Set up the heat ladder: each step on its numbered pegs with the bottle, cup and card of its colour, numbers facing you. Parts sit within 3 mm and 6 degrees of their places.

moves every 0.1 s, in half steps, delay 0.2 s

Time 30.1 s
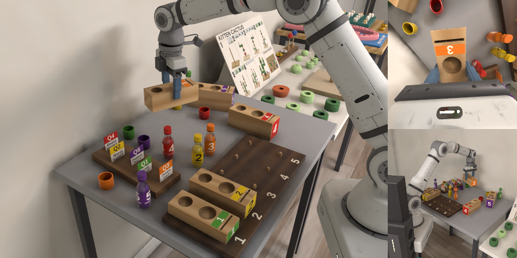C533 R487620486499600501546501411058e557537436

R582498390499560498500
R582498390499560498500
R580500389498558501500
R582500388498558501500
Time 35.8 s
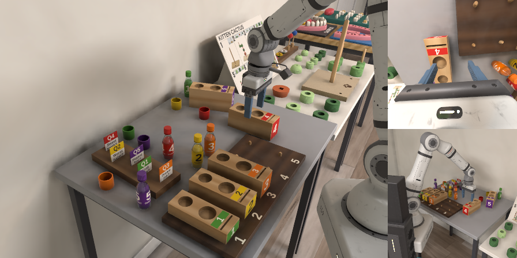C533 R551636490500600499441499419076e590520429

R501510506
R501506502
hold
hold
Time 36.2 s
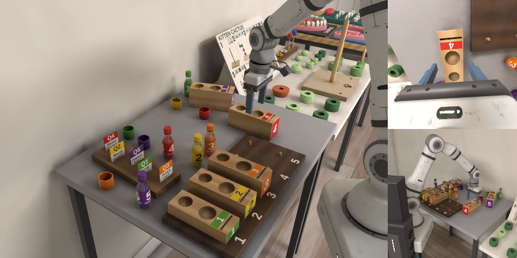C533 R553638497500600500441500420076e589522434

hold
R497504499
R496510497
R499522498
R500532500
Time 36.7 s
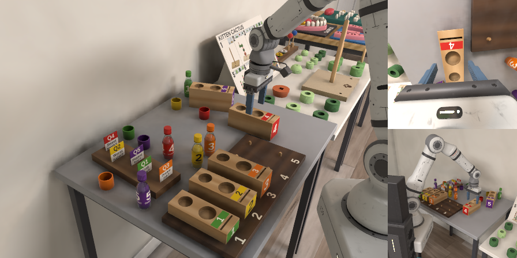C533 R553639497500600500440500420076e589522435

R500538500
R499536498
R500524500
R502512499
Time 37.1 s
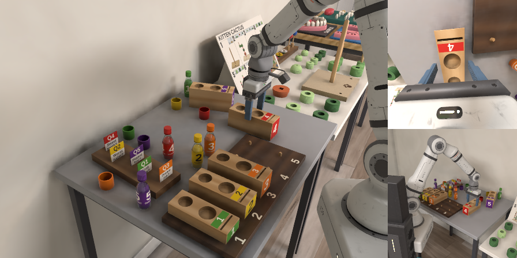C533 R553645497500600500440500420076e587524438

R500504500
hold
R500500500500500500474
hold
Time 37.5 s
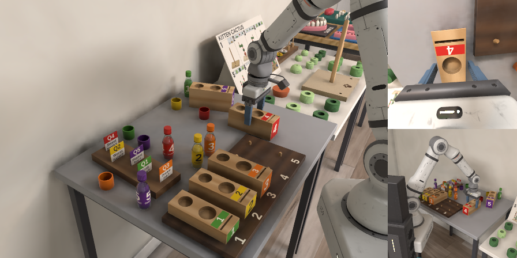C533 R553648497500600500440500420076e586525440

hold
hold
hold
hold
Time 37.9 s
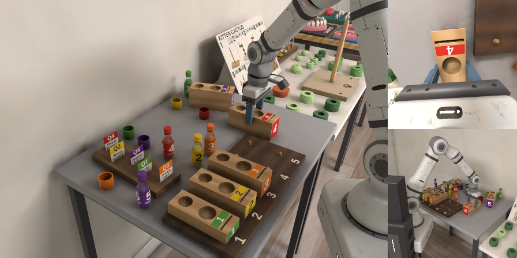C533 R553648497500600500440500420058e586525440

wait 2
R500494500
R500486500
R498466492
R496450479
R491444448
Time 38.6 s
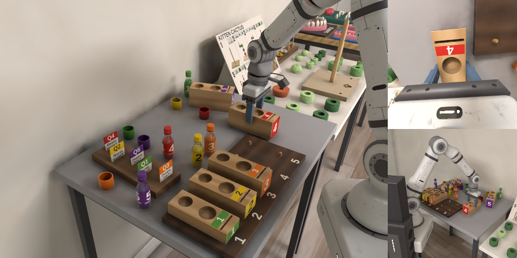C533 R553647497500600500440500420058e586525439

R485452415500498500490
R480470388
R479488378
R479496373498498501500
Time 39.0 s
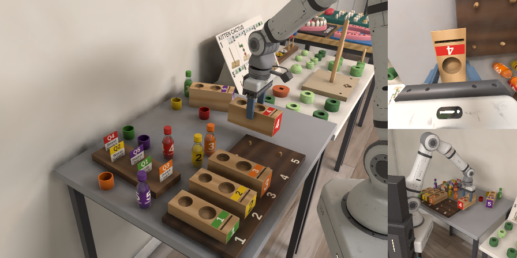C533 R550637483500600501441501419058e590519428

R478498372
R481498381
R482500397
R488500430
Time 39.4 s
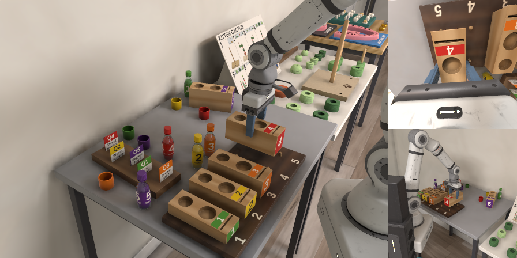C533 R546636457500600501442501419058e595514412

R494502463
R498508488
R498510496
R500508500
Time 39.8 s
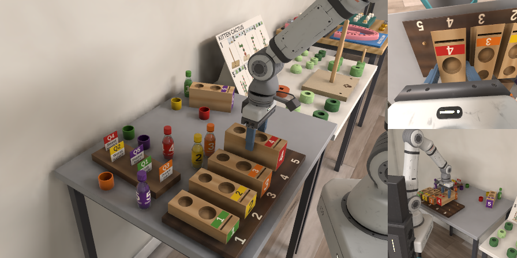C533 R545637444500600500442500419058e598513405

R500504500
hold
hold
hold
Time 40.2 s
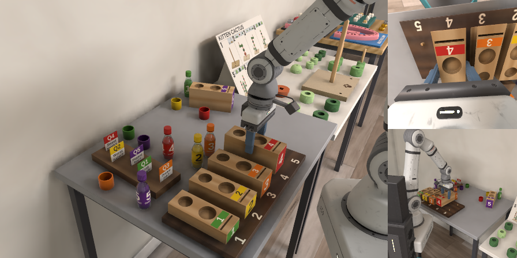C533 R545639444500600500442500419058e596513406

R500500500500498500500
R499504498
R499506498
R500506500
R500508500
R500510500
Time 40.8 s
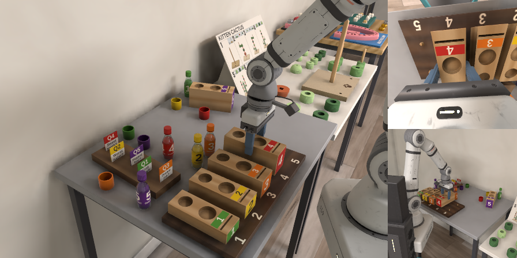C533 R544640444500600500443500418058e596513407

R500510500
R500510500
R500506500
R500502500
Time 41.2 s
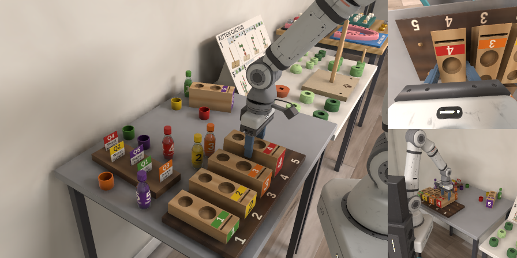C533 R544642444500600500443500418058e594514408

R500500500
hold
hold
R500500500500500500510
hold
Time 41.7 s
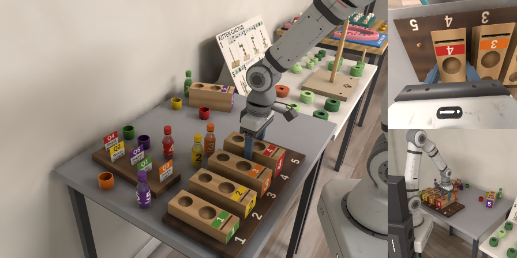C533 R544644444500600500443500418058e593514409

hold
hold
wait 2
R500486500500500500508
R501468502
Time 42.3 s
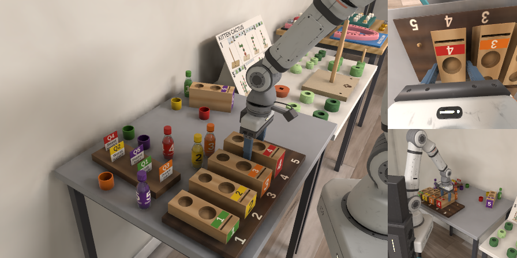C533 R544644444500600500443500418068e593514409

R498446510
R494436523500498500500
R485452557500494500500
R477478591500490500500
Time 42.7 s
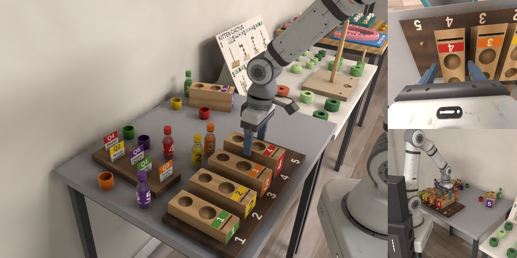C533 R544637444500600500443500418076e597513406

R470496617499488498500
R469500627500486500500
R469500631502486499500
R469500631502486499500
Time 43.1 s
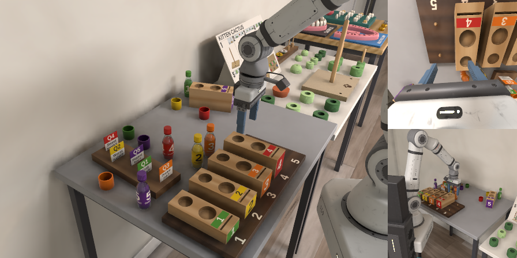C533 R539631462500600499448500415076e593515413

R466502630502486499500
R467502632501484502500
R467502632501484502500
R468500629502486499500
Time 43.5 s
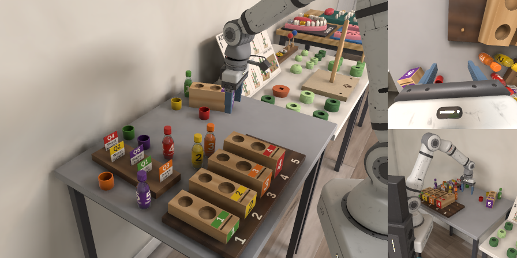C533 R533631486500600499456500410076e582522430

R468502629502486499500
R467504628503486501500
R472512611503488501500
R476516589503490501500
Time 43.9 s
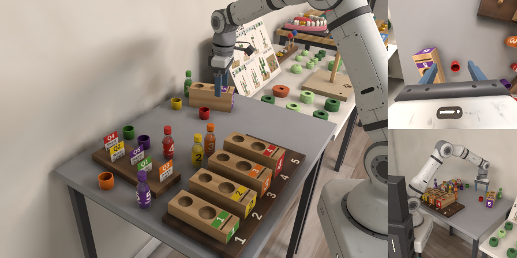C533 R525631517501600499468499405076e574535449

R486518555
R493518526
R497512506500500500500
R498506501
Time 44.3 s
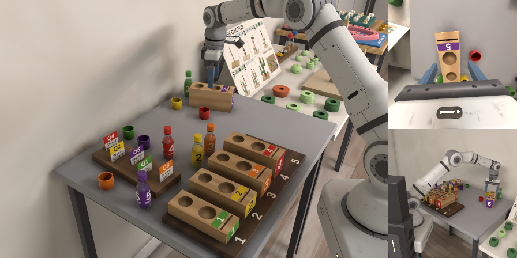C533 R520634536500600500474500403076e569550462

hold
hold
hold
hold
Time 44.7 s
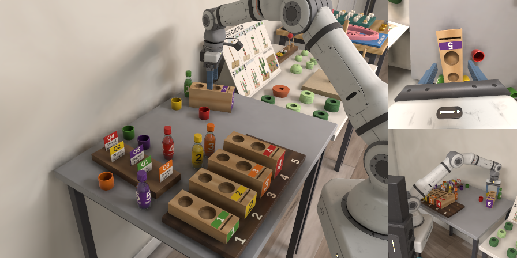C533 R519635537500600500474500403076e568551463

R500504500
R501510502500502500500
R501522502
R501532502
R500536500
